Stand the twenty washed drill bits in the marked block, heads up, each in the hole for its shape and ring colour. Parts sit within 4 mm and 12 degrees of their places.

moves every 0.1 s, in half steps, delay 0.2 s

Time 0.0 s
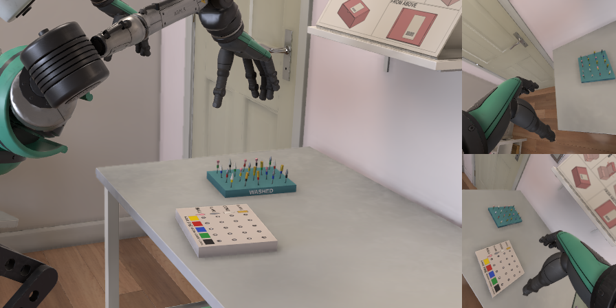C516 R505576605500600500564500577096t515488623i521606624m504606625r487607622l472604602e445547517 L441575698499600500436499423096t515512623i521394624m504394625r487393622l472396602e352550717

hold
B500500497
B500500489
B500500477
B500500465
B500500454
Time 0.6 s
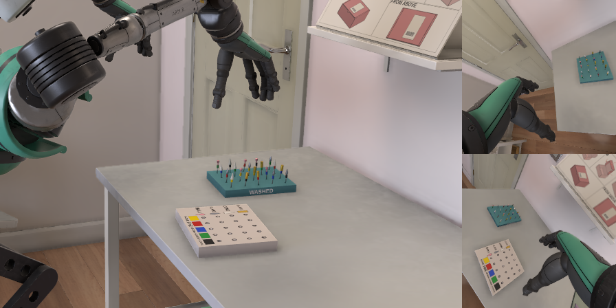C516 R505576600500600500566500575096t515488623i521606624m504606625r487607622l472604602e443547515 L444575696499600500434499425096t515512623i521394624m504394625r487393622l472396602e356550717

B500500444
B500500436
B500500429
B500500424
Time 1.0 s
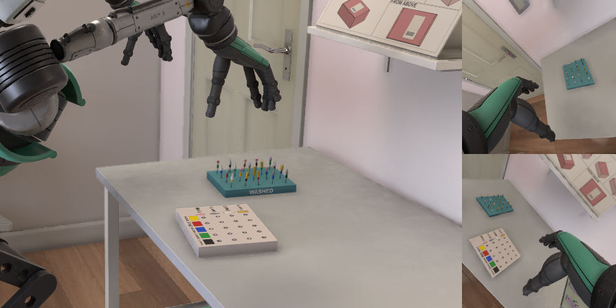C516 R504576579500600500577500564096t515488623i521606624m504606625r487607622l472604602e429547504 L458575683499600500423499436096t515512623i521394624m504394625r487393622l472396602e374550718

B500500420
B500500419
B500500419
B500500421
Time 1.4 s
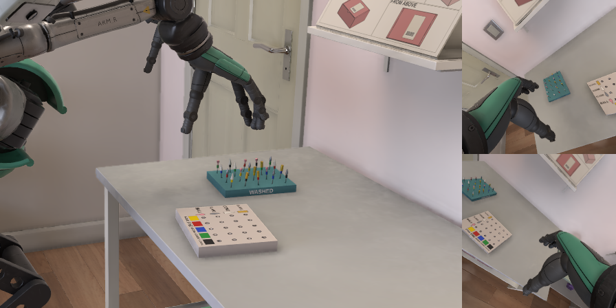C516 R496576548500600500589500545096t515488623i521606624m504606625r487607622l472604602e405547492 L474575660499600500410499455096t515512623i521394624m504394625r487393622l472396602e400550713

B500500424
B500500429
B500500437
B500500446
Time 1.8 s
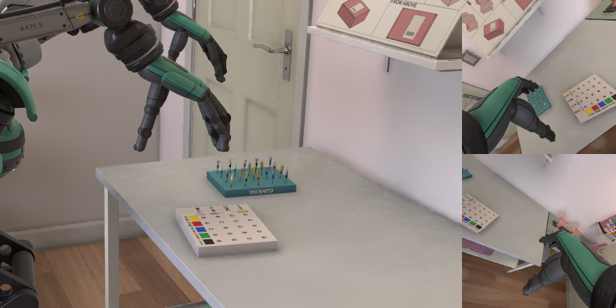C516 R481576521500600500597500524096t515488623i521606624m504606625r487607622l472604602e380547486 L485575635499600500403499476096t515512623i521394624m504394625r487393622l472396602e424550703

B500500455
B500500465
B500500477
B500500489
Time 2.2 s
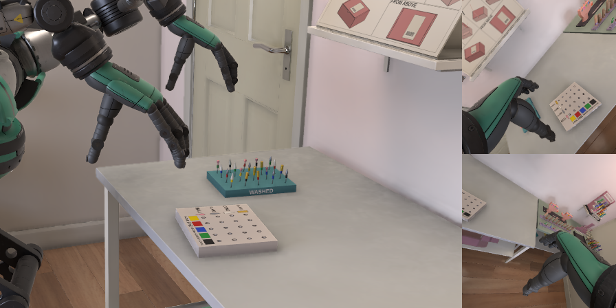C516 R469576506500600500599500511096t515488623i521606624m504606625r487607622l472604602e365547486 L488575618499600500401499490096t515512623i521394624m504394625r487393622l472396602e438550694

hold
hold
hold
Li499500500m500504500
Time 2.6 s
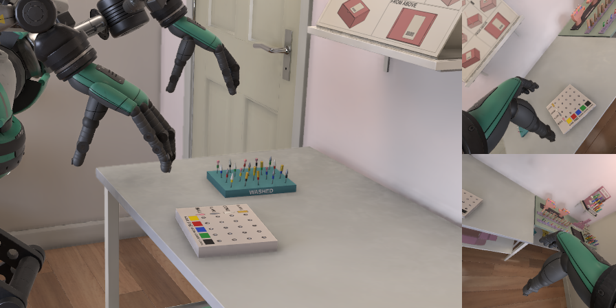C516 R467576504500600500600500509096t515488623i521606624m504606625r487607622l472604602e362547486 L489575616499600500400499492096t515512623i521394624m504394625r487393622l472396602e440550692

Li498500500m500524497r500516501l500505502
Li496500500m501551480r500544493l502529507
Li495500500m502556456r502563465l506558492
Lm502536456r503549448l507559464
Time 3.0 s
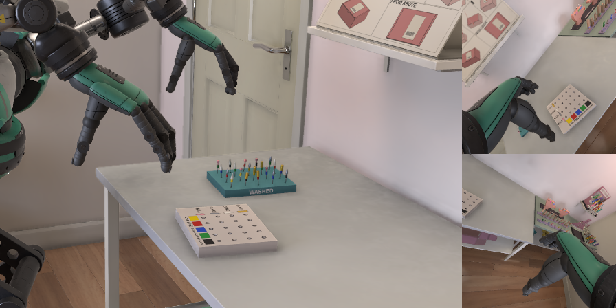C516 R467576504500600500600500509096t515488623i521606624m504606625r487607622l472604602e362547486 L489575616499600500400499492090t515512623i519394624m504420621r487412622l472404606e440550692

Lm501513472r502521456l505535455
Lm501503491r501504479l501508465
Lm500501495r500500496l500500488
Lt500499500i500502500r500501496l500500494
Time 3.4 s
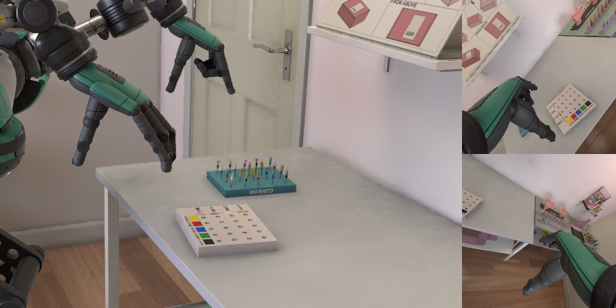C516 R467576504500600500600500509096t515488623i521606624m504606625r487607622l472604602e362547486 L488575616499600500400499492071t515512623i515396624m506456578r490459571l478461565e440550692

L501506508502502500500t500493501i500507501r500500496
L505514519502506500500t500488501i500512500
L511528537504514499500t500485501i500508499
L516540556506520499500t500487500
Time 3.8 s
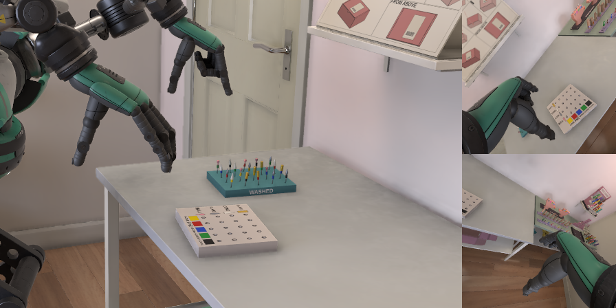C516 R467576504500600500600500509096t515488623i521606624m504606625r487607622l472604602e363547486 L489577618499600501400500494060t515506624i515405627m506457575r490460567l478461559e439551694

L521552571506522497500t500487500i500506499
L524560579508524497500t500486500i500511500
L525564583508524499500t500487500i500514500e454546563
L525566583508524499500t500489500i500513500e449540558
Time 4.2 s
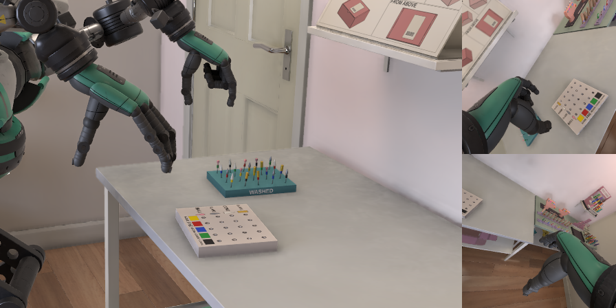C516 R467576504500600500600500509096t515488623i521606624m504606625r487607622l472604602e363547486 L493587631501600505400501509038t515489624i515415625m506457575r490460566l478461559e433560706

L524566581508524497500t500491500i500512500e446536552
L522568579508524497500t500492500i500511500
L522570579508524497500t500492500i500511500
L522574579508524499500t500491500i500504500
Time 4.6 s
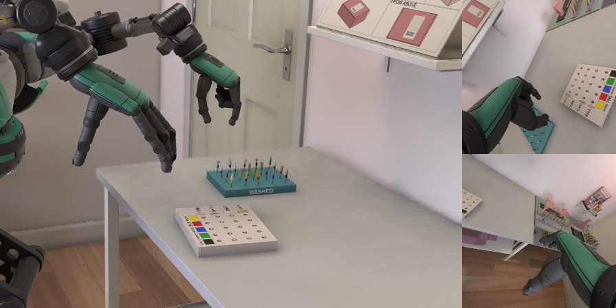C516 R467576504500600500600500509096t515488623i521606624m504606625r487607622l472604602e362547486 L498601648504599511404501527018t515477624i516430625m506457574r490460566l478461559e422568717

L524574577508526499500t500497500i500504500
R500498500 L521576573510528496500t500496500i500503500
L517576562510528496500t500499499i500503499
L513570551510528496500t500494498i500507498m500500498r500499498l501499499
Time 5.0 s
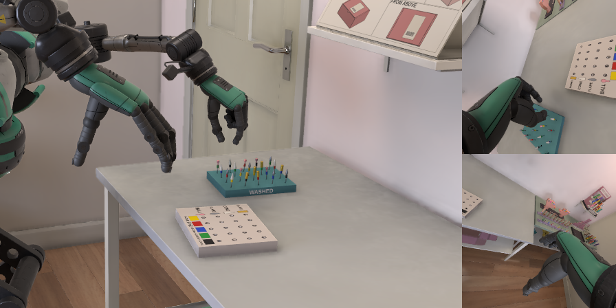C516 R467576504500600500600500509096t515488623i521606624m504606625r487607622l472604602e362547486 L503617664508599515410500544008t515470624i516437625m506457574r490460566l478461559e413575723

L510556533506522499500t500501500i499500500m500499500r500499500l501500500
L505540517t500497500i500502500m500500499r500500499
L503522506t501494499i501505499m500500498r500500498l500500498
Lt501490497i502509497m500500497r500500497l501500497
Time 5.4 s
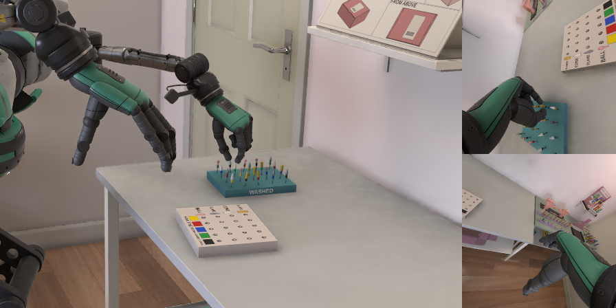C516 R467576504500600500600500509096t515488623i521606624m504606625r487607622l472604602e363547486 L505629672511598518418499557005t515468624i516440625m506456574r490459566l479461559e410579724

Lt500502501i500497501m500500501r500500501l500500501
Lt499505502i499494502l500500502
Ll500500502
Ll500500501
